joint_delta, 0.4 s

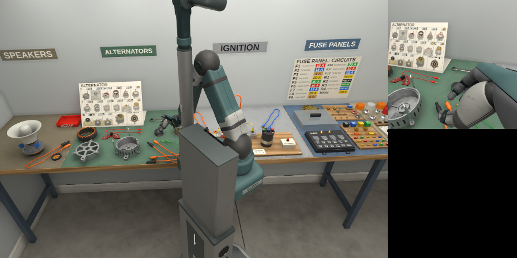R joints -95 26 135 -34 57, -26 512 1051, -54 40 -74, 59 81 0, 12, tips 15 27 124, 15 66 125, 6 43 74. Torso joints 745. Base. Camera -544 -575 1895, 46 67 -58, 82 -58 -2

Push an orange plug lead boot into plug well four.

R501500502498500500t500499500i500500500m500501500 B500500578
